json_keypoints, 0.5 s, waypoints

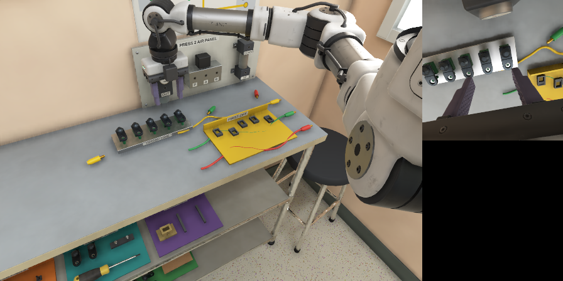R 767 166 122, 0 -1 -100, 20 -98 0, 60. Base. Camera 134 255 561, 68 -24 -69, -30 -95 3
{"arm": {"points": [766.6, 166.9, 241.6, 758.7, 205.3, 121.4, 774.5, 127.3, 121.8]}, "base": [0.0, 0.0, 0.000]}

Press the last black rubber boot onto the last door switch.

{"done": true}
